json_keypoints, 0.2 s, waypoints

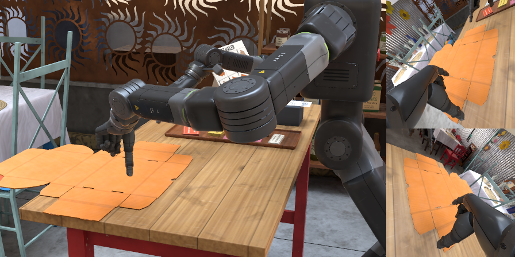R 468 -95 121, 6 6 -100, 71 70 9, 72, tips 15 -12 123, 15 105 124, 6 44 74, -10 40 66, -21 39 60. L 469 298 120, 6 -6 -100, -71 70 -9, 72, tips 15 12 123, 15 -105 124, 6 -44 74, -10 -40 66, -21 -39 60. Base. Camera -70 1402 574, 29 -91 -29, -95 -31 0
{"right": {"points": [461.2, -102.7, 240.4, 435.5, -127.4, 116.9, 500.5, -62.8, 124.7], "thumb": [15.1, -12.4, 122.7], "index": [15.4, 105.5, 123.8], "middle": [6.1, 43.8, 74.4], "ring": [-10.2, 39.9, 66.3], "little": [-20.9, 38.6, 60.3]}, "left": {"points": [461.6, 306.1, 239.6, 436.9, 330.7, 116.0, 501.7, 266.2, 124.3], "thumb": [15.1, 12.3, 123.0], "index": [15.0, -105.4, 123.7], "middle": [6.1, -43.6, 74.4], "ring": [-9.8, -40.3, 66.0], "little": [-21.5, -39.2, 59.6]}, "base": [0.0, 0.0, 0.000]}

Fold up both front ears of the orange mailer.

{"right": {"points": [461.5, -102.9, 211.6, 442.4, -121.0, 88.9, 494.2, -69.6, 95.1], "thumb": [15.1, 3.7, 123.7], "index": [15.4, 94.5, 124.8], "middle": [5.7, 43.8, 74.1], "ring": [-10.3, 39.9, 66.3], "little": [-20.5, 38.6, 60.0]}, "left": {"points": [462.0, 306.0, 210.5, 442.9, 324.9, 87.6, 496.3, 271.7, 94.4], "thumb": [15.1, 1.3, 125.0], "index": [15.0, -88.4, 123.7], "middle": [6.1, -43.2, 74.7], "ring": [-9.8, -40.4, 65.9], "little": [-20.6, -39.5, 59.6]}, "base": [0.0, -0.1, 0.000]}
